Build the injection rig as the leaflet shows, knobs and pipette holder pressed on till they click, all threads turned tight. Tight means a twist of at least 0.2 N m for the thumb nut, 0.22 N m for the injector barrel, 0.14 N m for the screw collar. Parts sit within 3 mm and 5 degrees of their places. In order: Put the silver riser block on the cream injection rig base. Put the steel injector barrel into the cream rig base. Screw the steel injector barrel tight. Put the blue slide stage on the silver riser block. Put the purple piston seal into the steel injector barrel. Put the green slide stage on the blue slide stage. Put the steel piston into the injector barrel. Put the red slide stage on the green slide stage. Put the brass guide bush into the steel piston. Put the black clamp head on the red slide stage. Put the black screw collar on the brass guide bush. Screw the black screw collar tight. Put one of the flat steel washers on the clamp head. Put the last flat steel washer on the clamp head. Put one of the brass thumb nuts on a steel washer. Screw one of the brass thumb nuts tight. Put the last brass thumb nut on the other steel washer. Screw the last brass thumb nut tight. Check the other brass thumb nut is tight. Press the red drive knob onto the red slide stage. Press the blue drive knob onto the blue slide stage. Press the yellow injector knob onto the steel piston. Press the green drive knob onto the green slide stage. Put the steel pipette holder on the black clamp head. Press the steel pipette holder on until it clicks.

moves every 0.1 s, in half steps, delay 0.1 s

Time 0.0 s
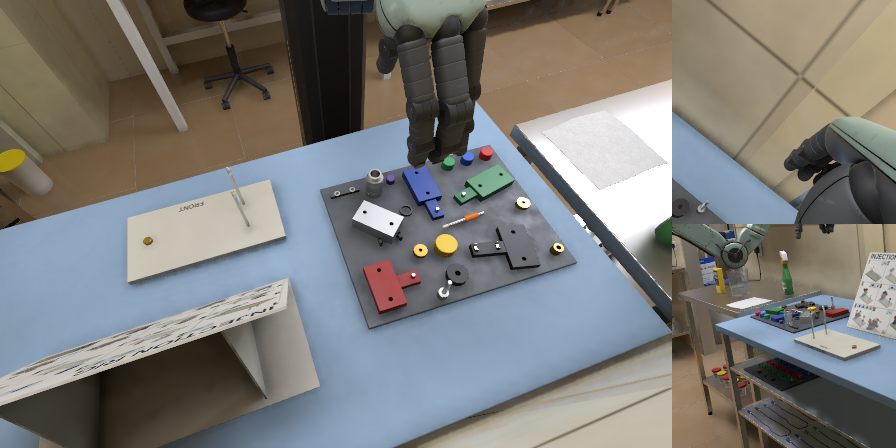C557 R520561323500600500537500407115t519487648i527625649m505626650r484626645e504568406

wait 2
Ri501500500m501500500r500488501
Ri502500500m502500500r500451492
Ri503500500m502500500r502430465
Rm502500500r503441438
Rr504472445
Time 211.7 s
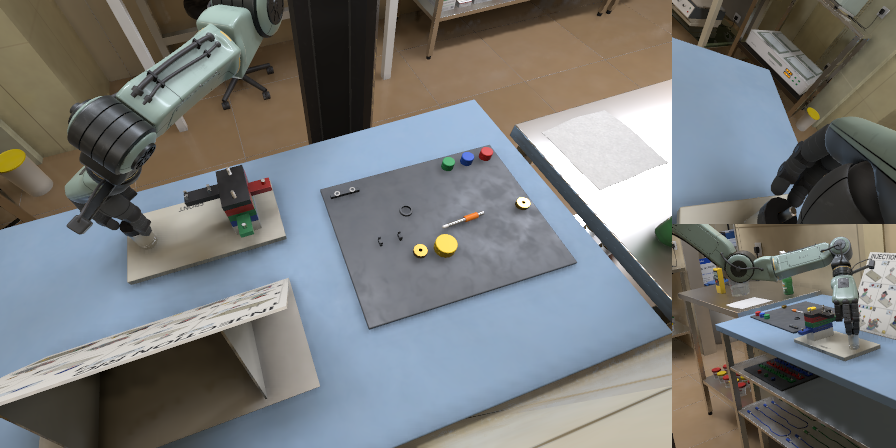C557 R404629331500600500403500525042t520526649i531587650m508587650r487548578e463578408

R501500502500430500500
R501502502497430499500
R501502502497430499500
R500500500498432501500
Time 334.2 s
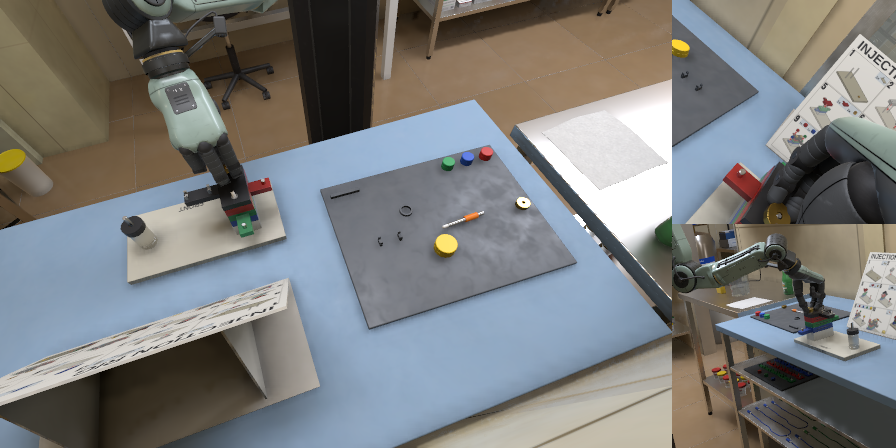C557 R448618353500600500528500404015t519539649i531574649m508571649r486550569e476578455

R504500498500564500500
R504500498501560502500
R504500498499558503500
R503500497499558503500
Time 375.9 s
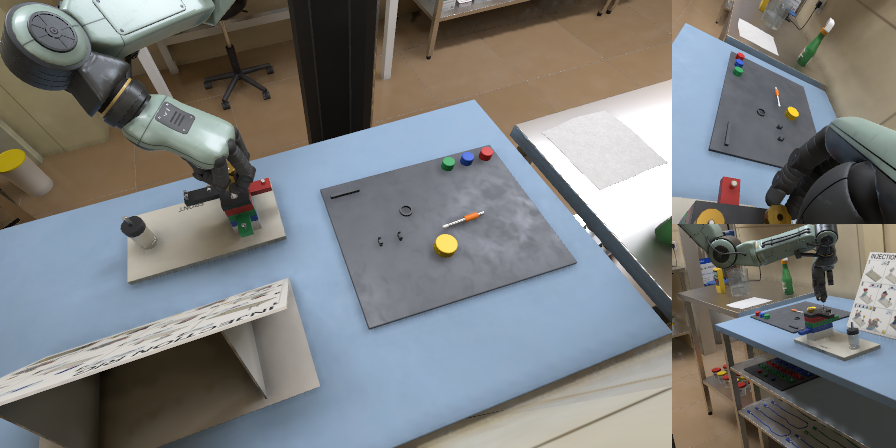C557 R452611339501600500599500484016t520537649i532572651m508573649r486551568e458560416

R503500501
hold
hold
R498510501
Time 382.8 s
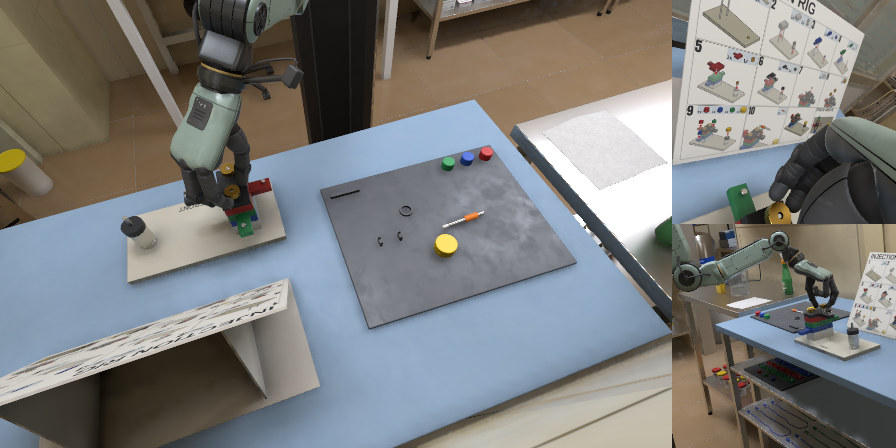C557 R453617340500600501455500410029t519532649i531580650m508580650r487548580e480578451

R498500501499442498500
R498500501499442498500
R499500498499440498500
R499500498499438498500
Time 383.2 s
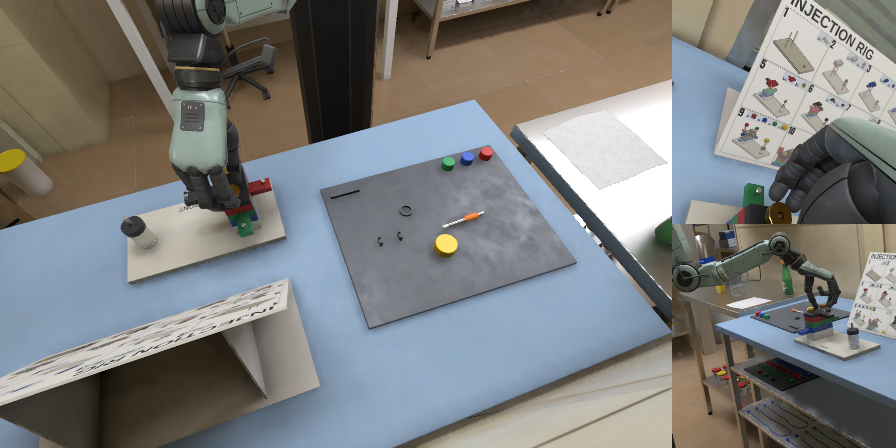C557 R452618340499600500500500400029t519532649i531580650m508580650r487548580e476577448

R497500499499436498500
R497500499502434499500
R497498499502430499500
R500498500501424497500
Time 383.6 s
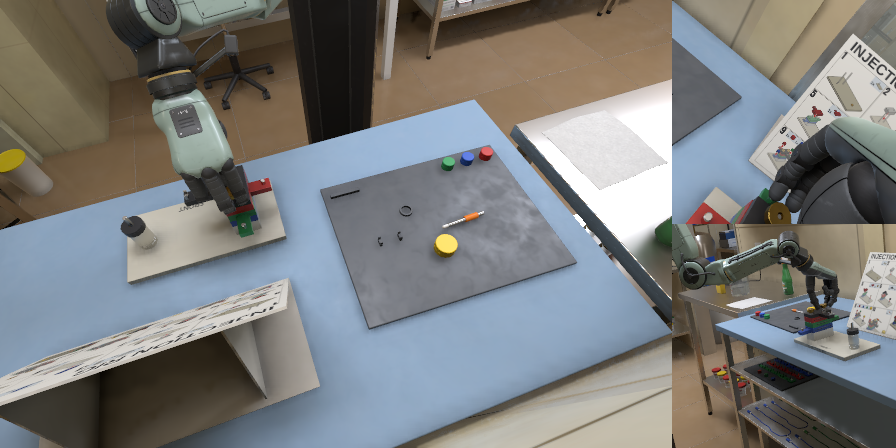C557 R452618340499600500549500413029t519532649i531580650m508580650r487548580e469574439

R500500500501420497500
R497500499502416499500
R497498499502414499500
R499498498502416499500
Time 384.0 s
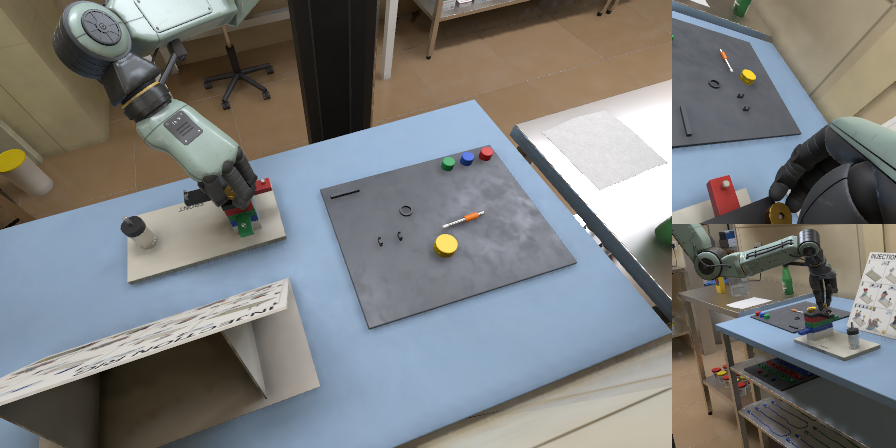C557 R452618339500600499591500459029t519532649i531580650m508580650r487548580e460564422

R502498499502418499500
R502498499502446499500
R500498500503480501500
hold
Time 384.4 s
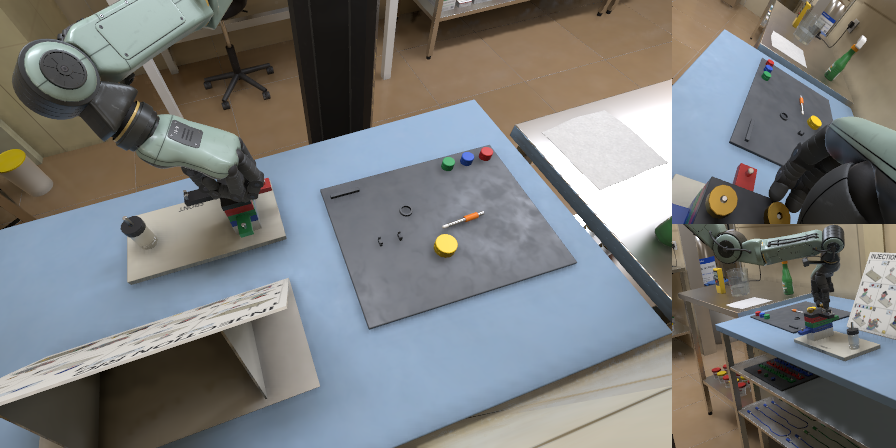C557 R452618339500600499600500506029t519532649i531580650m508580650r487548580e457556410

R501498502
Rt500501500i500498500
Rt500504500i500495500m500496500
Rt500505500i500494500
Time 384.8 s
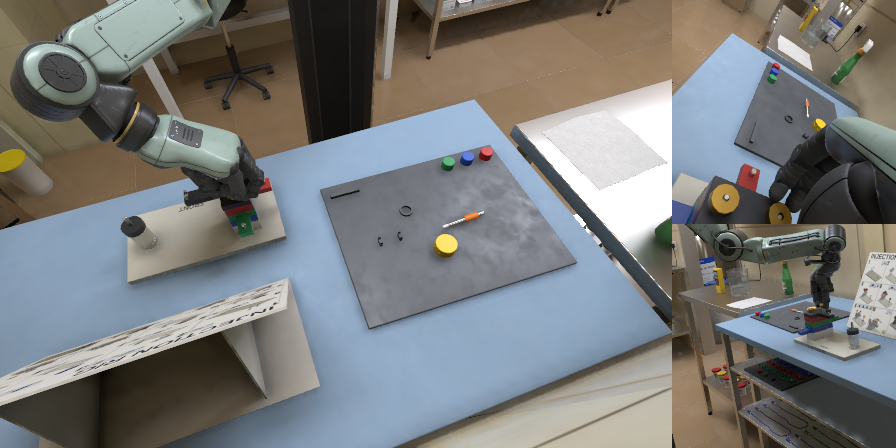C557 R452617339500600500600500506028t519532649i531579650m508580650r487548580e457556410

Ri500494500m500495500
Rt500504500i500499500m500495500
Rt500499500m500495500
Rm500498500
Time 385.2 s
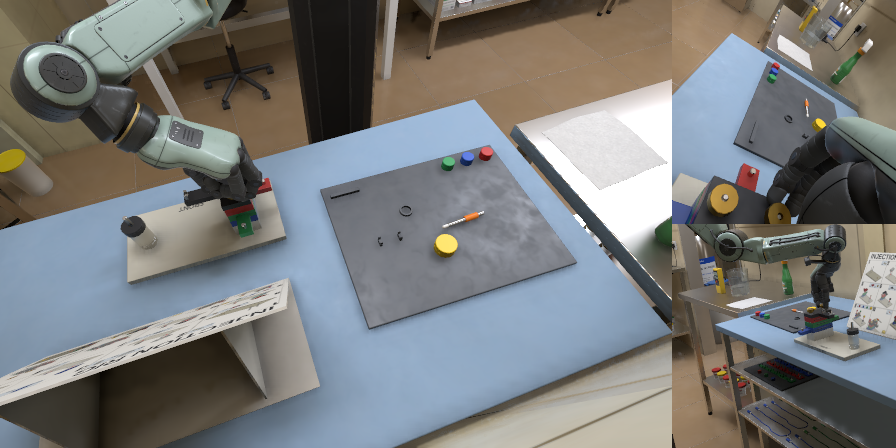C557 R452617339500600500600500506020t519536649i531575651m508575650r487548580e457556410

Rt501506499i499494499m500498499
Rt502513497i499491498m499495498r500500497
Rt502513497r500500496
R498500501500502500500t501513496i499491497m499494497
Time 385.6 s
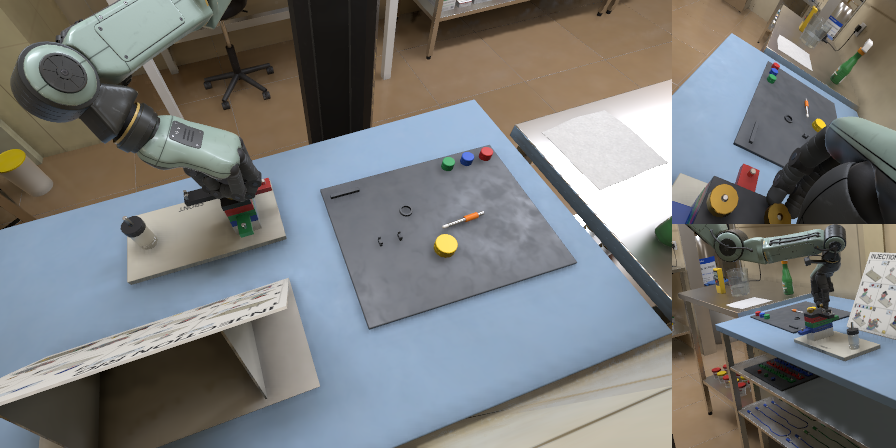C557 R452618339500600500600500506017t519537649i531574651m508573650r487548577e457556410

R498500501500530500500r500500497
R498500501500564500500m500494498r500500497
R499500503500580500500t502514496i498491497m500494498r500500497
R499500503498586501500t503516496i498490497m500493498r500501497
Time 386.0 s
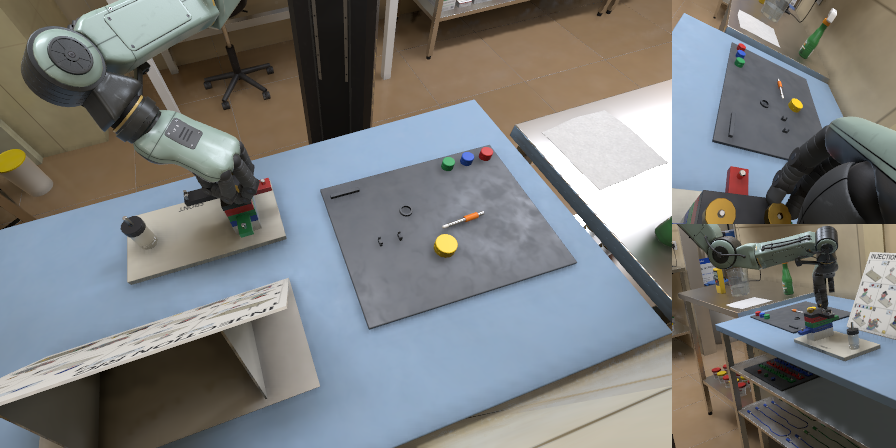C557 R452618339500600501594500467017t518538648i531573650m508574650r487548573e460564421

R501500502498586501500t503517495i498489497m500491497r500501497
R501500502500582500500r500501497
R501500502500578500500r500501497
R501500502498576501500t504518495
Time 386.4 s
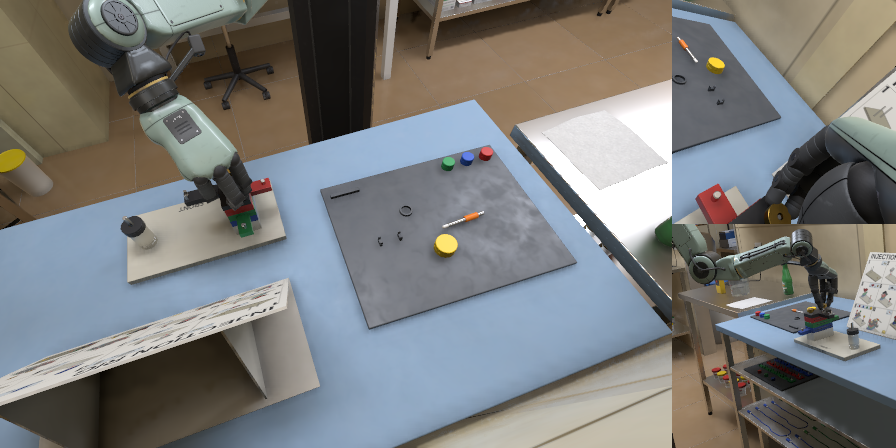C557 R452618339501600501556501417016t518538648i532573651m508573650r487550569e468573437

R501500502498570501500
R501500502498566501500r500502499
R501500502499564503500
R503500501501562502500
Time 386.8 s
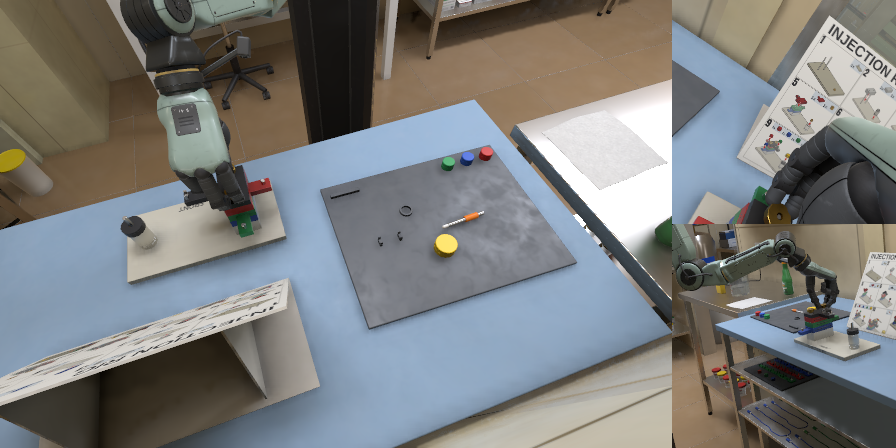C557 R452618340501600500507500400016t519538648i532573651m508573650r487552568e476577448

R503500501501560502500
R503500501501560502500
R503500501500560500500
R503500501500560500500
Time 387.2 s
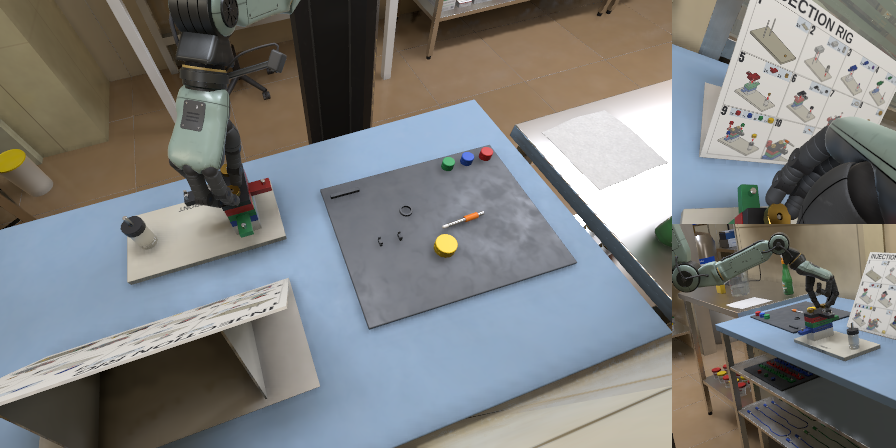C557 R452617340501600500462500408016t519538648i532573651m508573650r487552568e480578451

R502502499501560502500
R502502499501560502500
R502500499501562502500
R502502499503568501500
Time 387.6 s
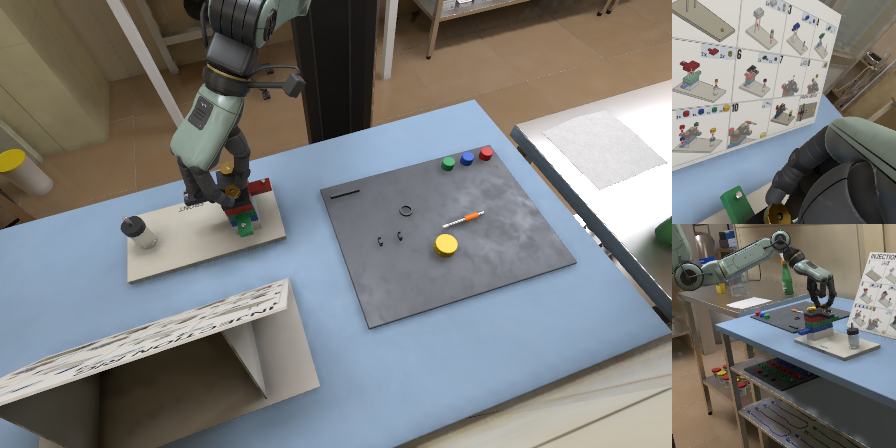C557 R452617340500600499424500435016t519538649i532573651m508573650r487552568e482577447

R502502499503572501500
R502502499503574501500
R501502497503578501500
R501502497502580499500
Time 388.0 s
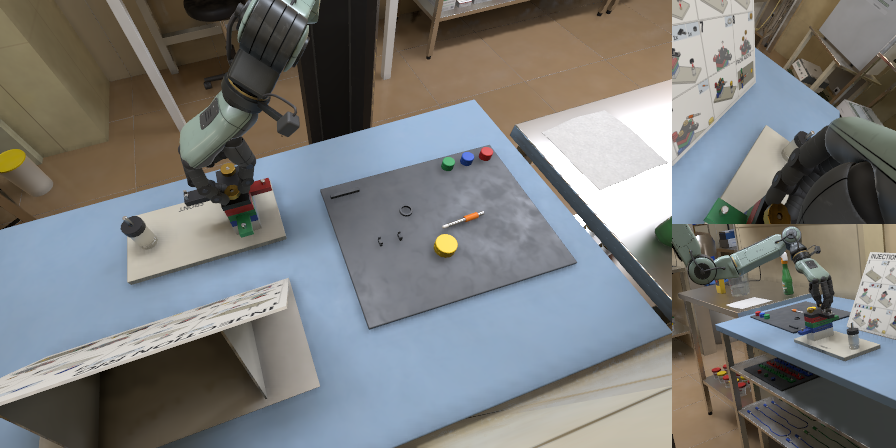C557 R453618340500600499401500487016t519537649i532573651m508573650r487552568e484573433

R501500497502582499500
R501500497503582501500
R501500497503568501500
R499500498502538499500t504518495i497488496m499493497
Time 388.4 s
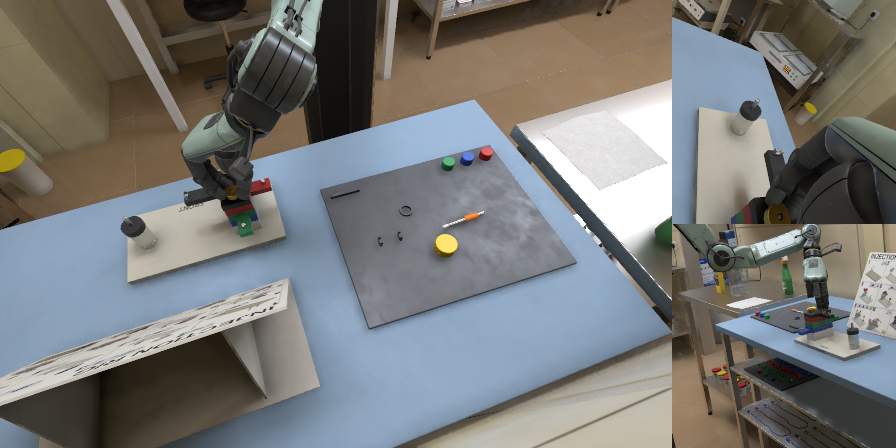C557 R453618339499600499410500544016t518537649i532573651m508573650r487552568e484564416

hold
hold
R500500500502498499500t504516496i498490497m500494498
R500500500502496499500t501507499i499496499m500498499
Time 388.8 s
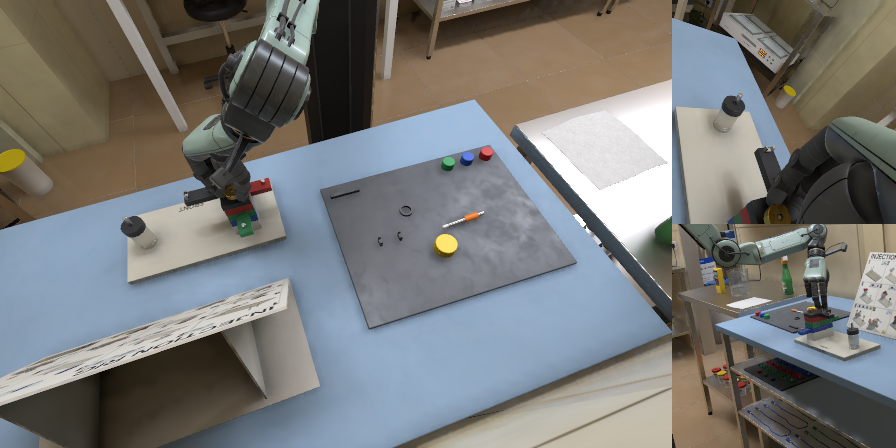C557 R453618339500600500412500548016t519537649i531573651m508572650r487552568e483563414

R502500499500496500500t499500500i501500500m500501500
R502502499500496500500i500501500
R500502500500494500500t500499500m500501500
R500502500500488500500i499500500m500501500
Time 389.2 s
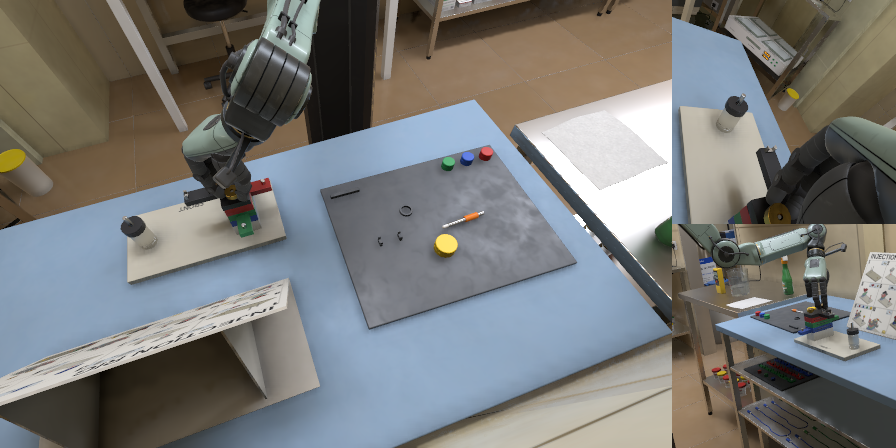C557 R453618339500600500411500545020t518536649i531575651m508574650r487552568e484564415

R500502500500462500500t500498500i500502500m500503500
R500500500500432500500t500494499i500507499m500506500r500499502
R501498502500420500500t501496500i500507499r500498506
R500498504498420501500t501498500i500504499r500499506
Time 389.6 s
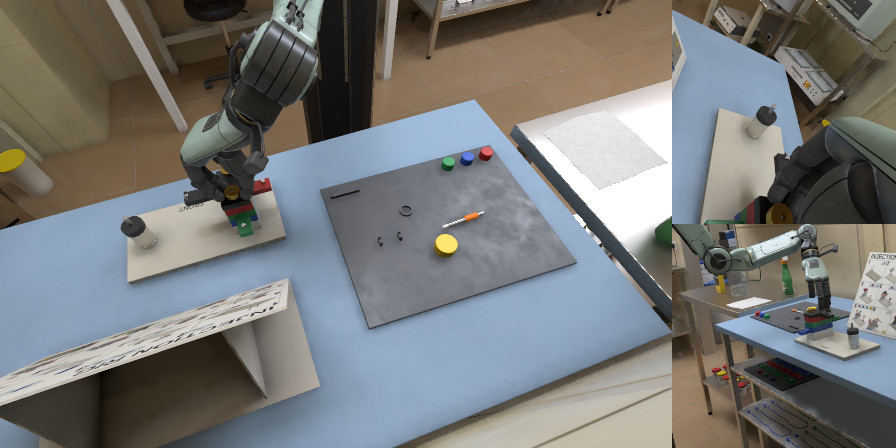C557 R453618339500600501400500502029t518531649i531580650m508579650r487551570e484571428

R499500503497420499500t501501500i500500499r500499507
R498502501497424499500i500499500r500499506
R498500501498428501500i500499500r500498505
R500500500498430501500
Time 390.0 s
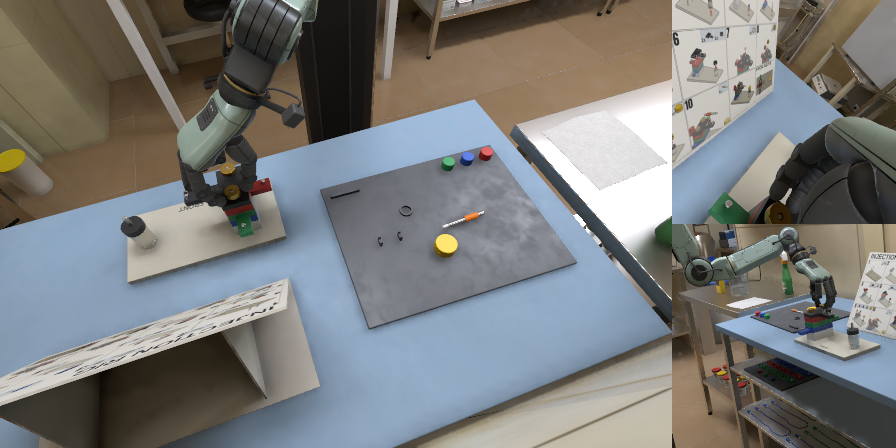C557 R453618340500600501416500446029t519532649i531581650m508580650r487549578e482576444

R498500501497434499500
R499500503497438499500
R498500501497440499500
R497500499499442498500
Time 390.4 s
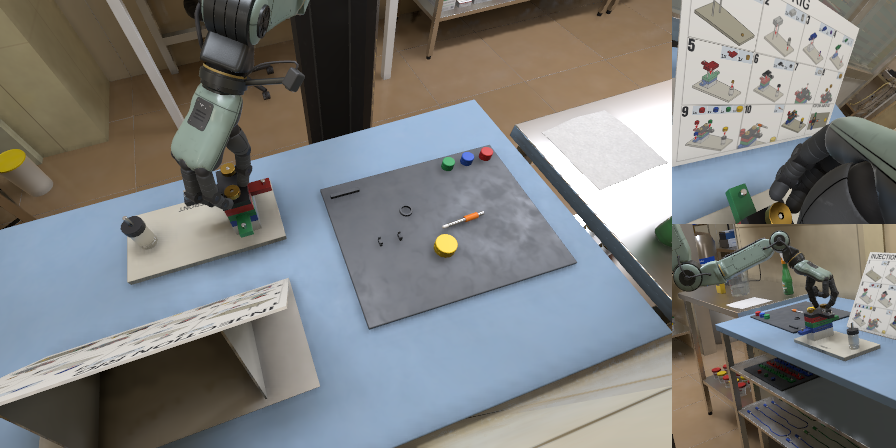C557 R453618340500600500451500413029t519532649i531580650m508580650r487548579e480578451

R497500499500440500500
R497500499498440501500
R498500501499442498500
R498498501499440498500
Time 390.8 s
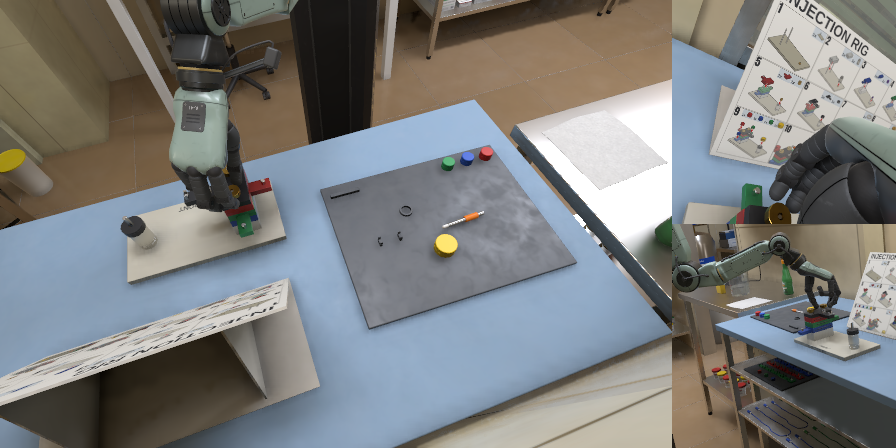C557 R452618340499600500495500400029t519532649i531580650m508580650r487548579e477577450

R497498499499438498500
R499500498501438497500
R499500498501434497500
R498500501502428499500
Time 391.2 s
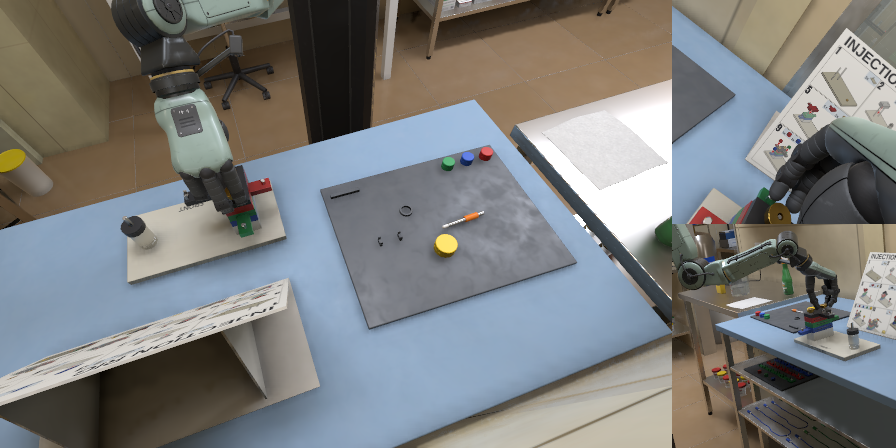C557 R452618340500600500544500410029t519532649i531580650m508580650r487548579e471575441

R498500501502424499500
R499500498501420497500
R499500498501416497500
R499498498502414499500
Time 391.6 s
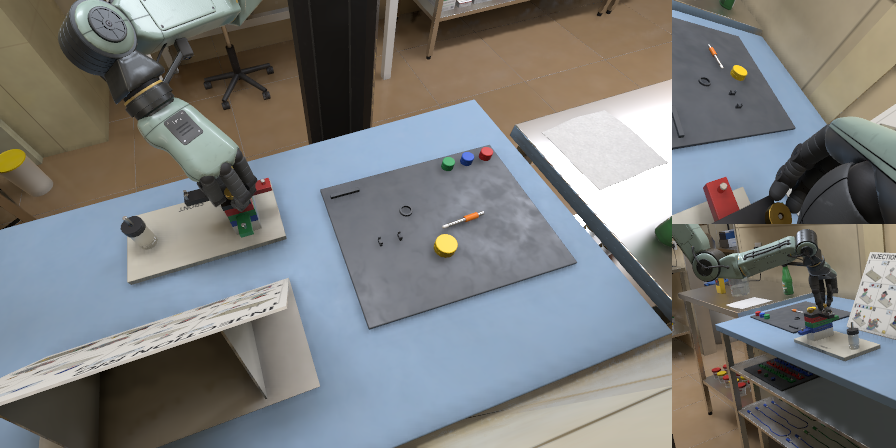C557 R452618339500600499588500452029t519532649i531580650m508580650r487548579e462567426

R499498498502414499500
R500498500502420499500
R500498500503450501500
R500496500503482501500
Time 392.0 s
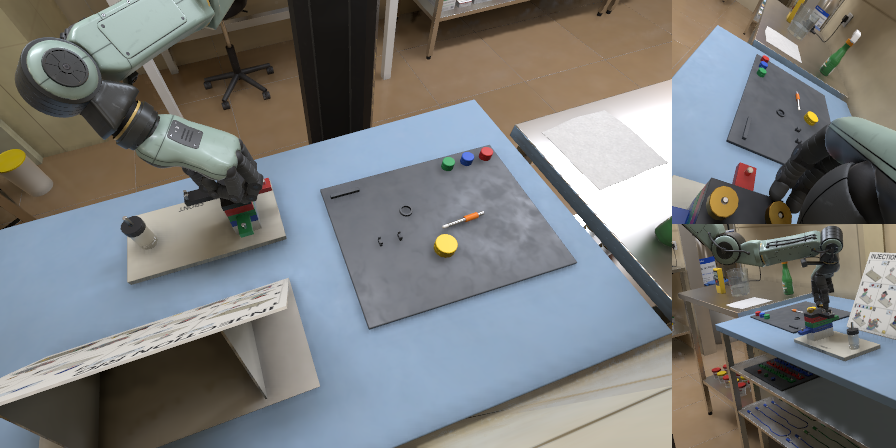C557 R452618339500600499600500505029t519532649i531580650m508580650r487548579e457556411

hold
R501498502
Rt500501500m501498500
Rt500505500i500496500m501495500
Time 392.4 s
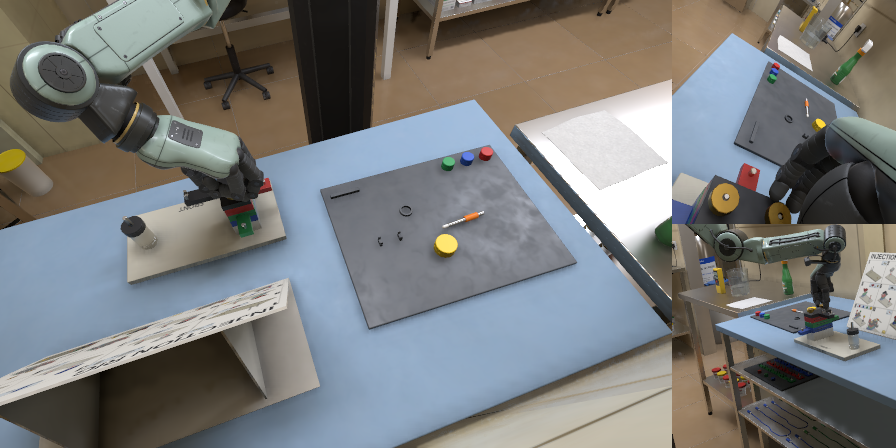C557 R452618339500600500600500506029t519532649i531580650m508580650r487548579e457556410

Rm500495500
Rt500504500i500496500m500495500
Rt500504500i500496500m500494500
Rt500499500i500496500m500500499
Ri500495500m500500499
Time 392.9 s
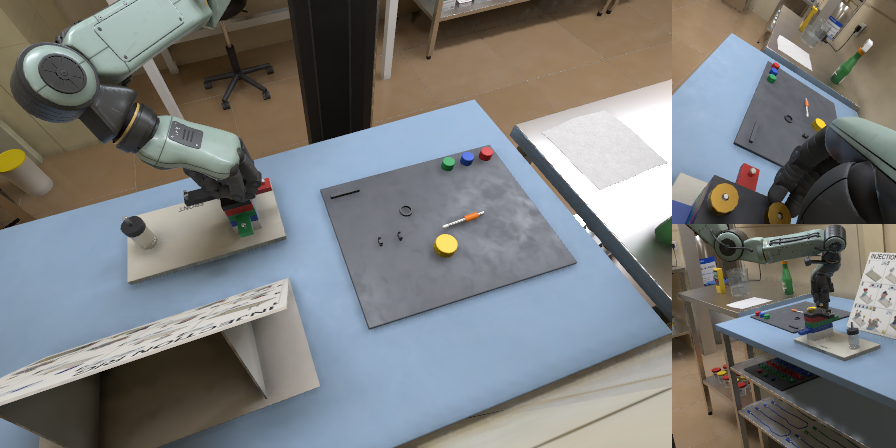C557 R452618339500600500600500506019t519536649i531575650m508575651r487548579e457556410

Rt501506498i500499499m500495498
Rt501513497i499496498m499492498r500500497
Rr500500496
R500500500500504500500t501512497i499495498m499492497
R500500500500532500500r500500497
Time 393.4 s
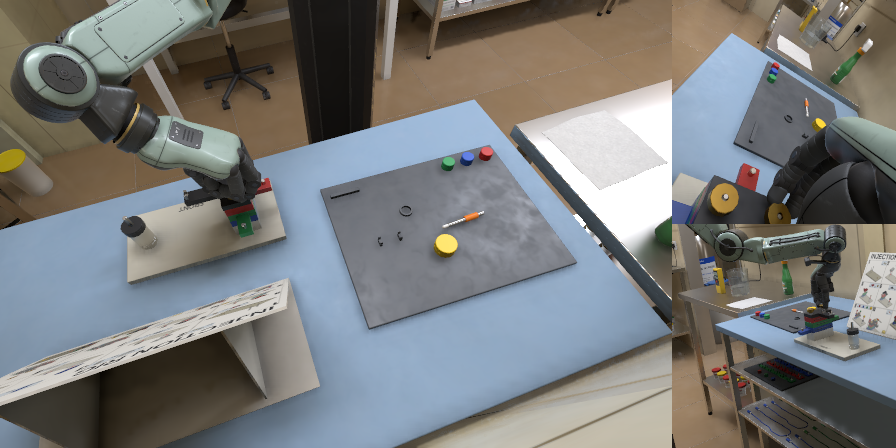C557 R452618339500600500600500506017t520538648i531574649m508574650r487548576e457556410

R501500502500566500500r500500497
R499500503500582500500t501512497i499494499r500500497
R501500502500586500500t501514496i498493498r500501497
R501500502498586501500t502516495i498492498m500492497r500501497
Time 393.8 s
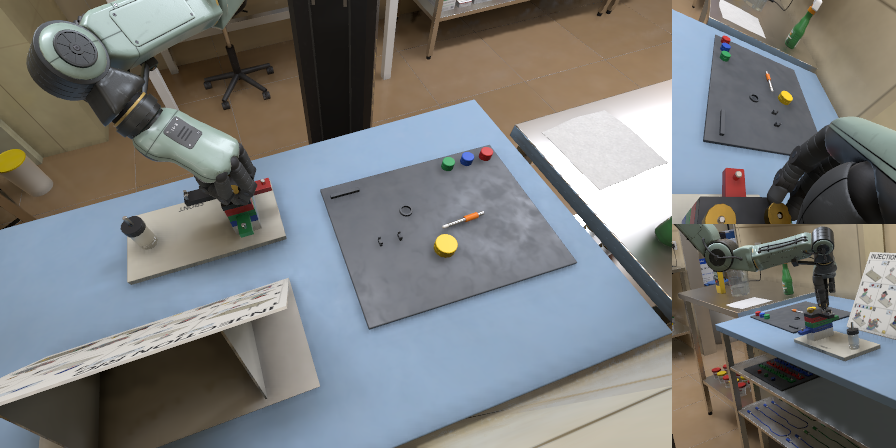C557 R452618339500600501590500457015t519539648i531574649m507572650r487548572e462567426

R501500502498582501500t502517495r500501497
R501500502498578501500r500501497
R501500502498576501500t502516495r500501498
R502500499498570501500
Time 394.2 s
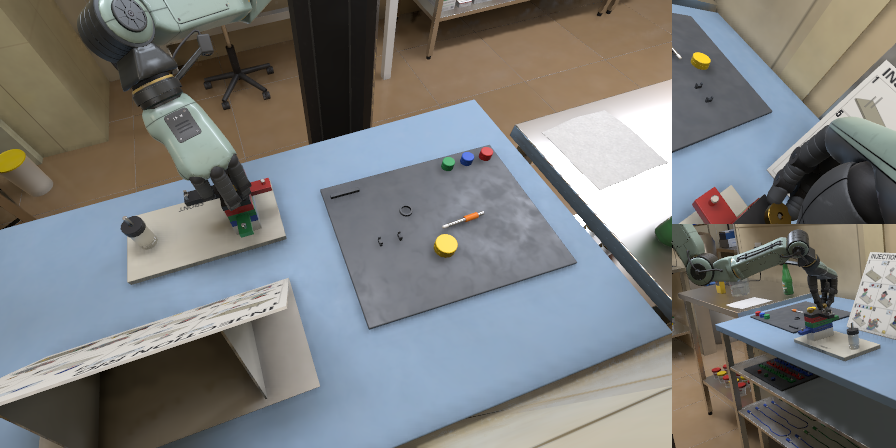C557 R452618340500600501548500412015t519539648i531574650m507573650r487550569e471575442

R502500499500564500500r500502499
R500500500500562500500
R500500500499562503500
R502500499499560503500
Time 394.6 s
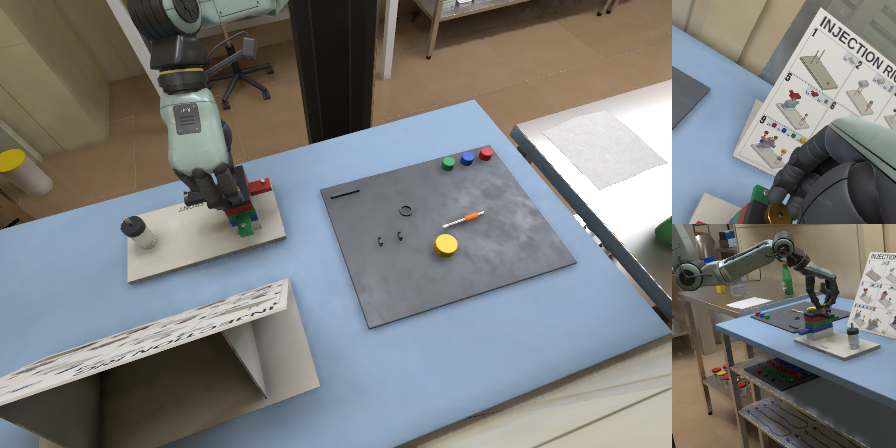C557 R452618340501600500500500400015t518539648i531574650m507572650r487552567e477577450

R502500499501558502500
R500500500500558500500
R500500500500560500500
R502500499501560502500
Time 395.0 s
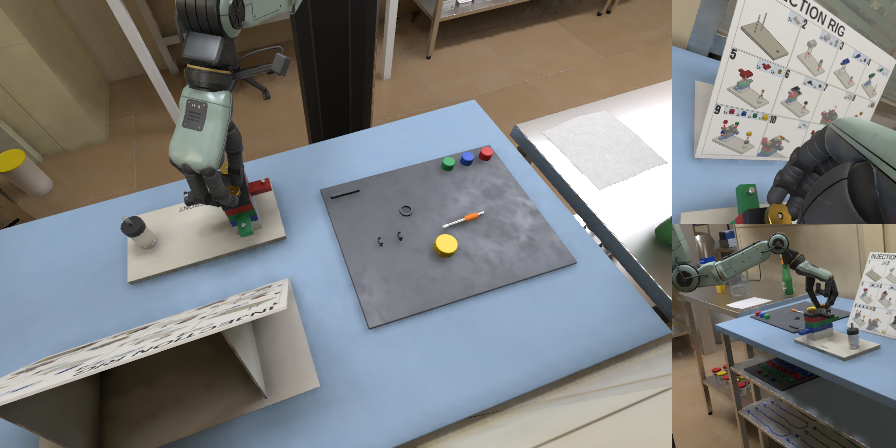C557 R452618340501600500455500410015t518539648i531574650m508572650r487552567e480578451

R502500499501560502500
R499502498500564500500
R499502498502568499500
R499500498503570501500
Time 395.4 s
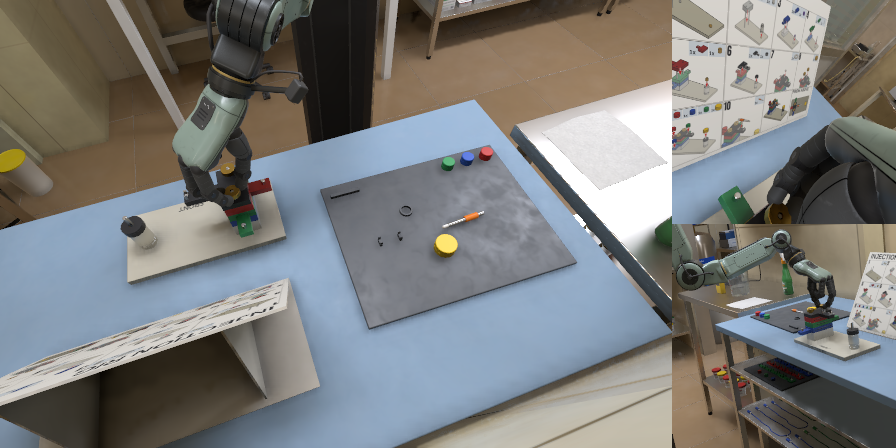C557 R453618340500600499419500442015t518539648i531573650m508572650r487552567e482576444

R499502498503574501500
R499502498502578499500
R499500498502580499500
R499500498502582499500
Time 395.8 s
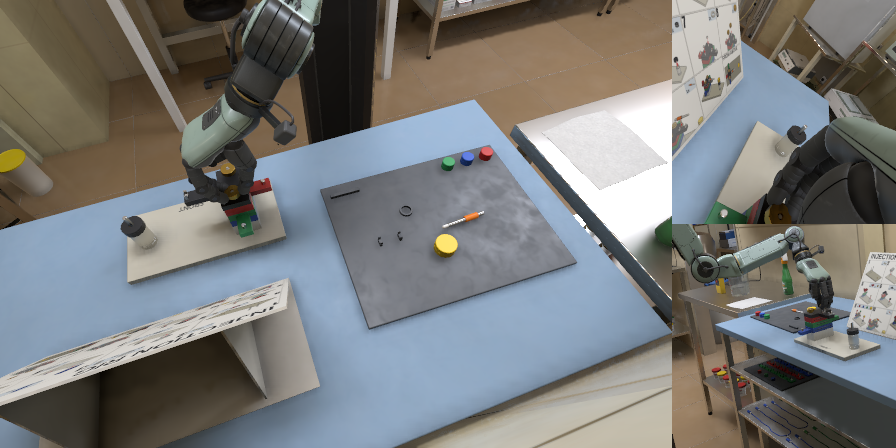C557 R453618339500600499400500497015t518538648i531573649m508572650r487552567e484571428

R499502498502582499500
R500500500504566498500
R500500500504532498500
Rt504517495m500491496
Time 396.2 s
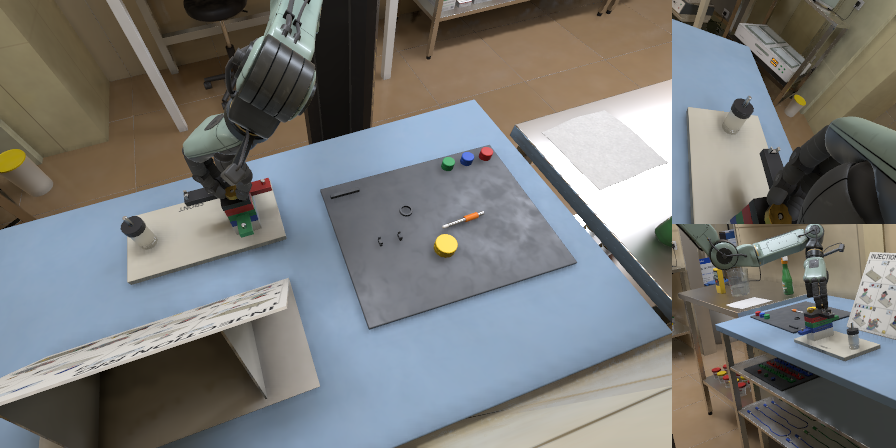C557 R453618339499600500412499548015t518539648i531573649m507572650r487552567e484563414

hold
Rt504512497i499496499m500494497
Rt503511497
hold
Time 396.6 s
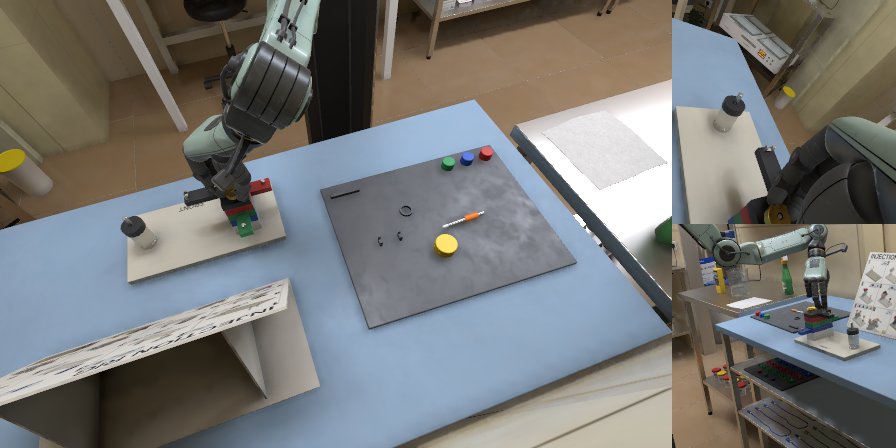C557 R453618339499600500412499548015t519538648i531573650m508572650r487552567e484563414

R498502501499500498500
hold
R499502498t502513496i499495498
Rt502515496i499494498m500493497
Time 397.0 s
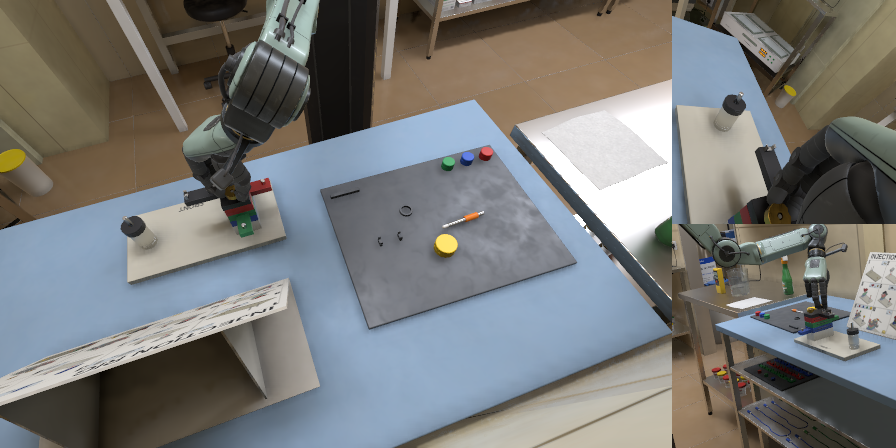C557 R453618339500600500412500548015t519538648i531573650m508572649r487552567e483563414

Rt502516495i499493498m500492497
Rt502513496i499494498m500493497
Rt501505499i499498499m500497499
R500502500500498500500t500499500i500501500m500501500
R500502500500496500500
R500502500500494500500t500499500i500501500m500501500
R500500500500494500500i500501500m500501500
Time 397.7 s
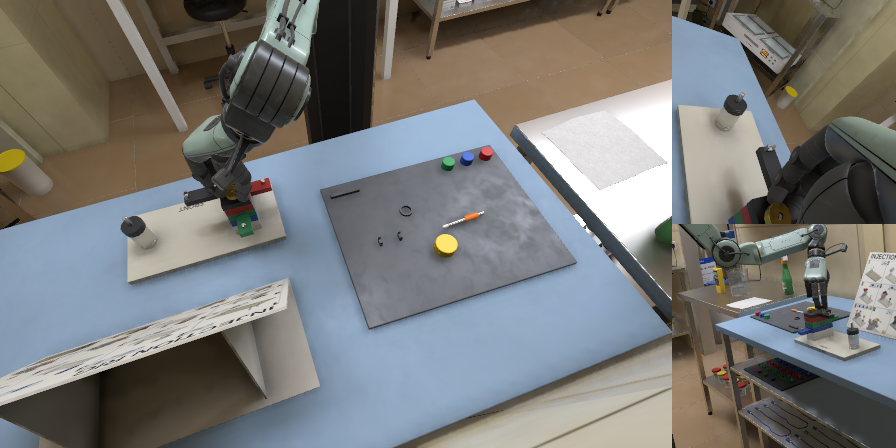C557 R453618339500600500412500547018t519536648i531575650m507573649r487552567e483564415

R500500500500490500500t500498500i500503500m500503500
R500502500500464500500t500496500i500504500m500505500
R500502500500434500500t500496500m500505500
R499500503498422501500t500498500i500501500r500500501
